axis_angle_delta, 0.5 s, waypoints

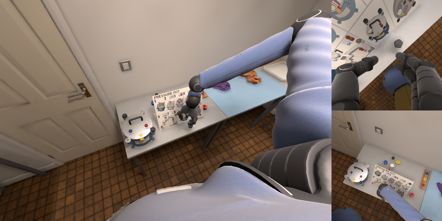R 586 -349 141, 15 -2 -99, -71 -70 -9, 44, tips 0 -34 176, 15 33 178, -15 32 178. Base. Head -19 50. Camera 129 -33 905, 60 -20 -77, -33 -95 0

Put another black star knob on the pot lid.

position: 0.4 -5.9 -4.9; rotation: 0.02 0.43 0.90 19.4; thumb: 0.0 0.0 0.0; index: 0.0 0.1 0.0; middle: 0.0 0.0 0.0
base: 0.0 0.0 0.0
head: 0.1 0.0
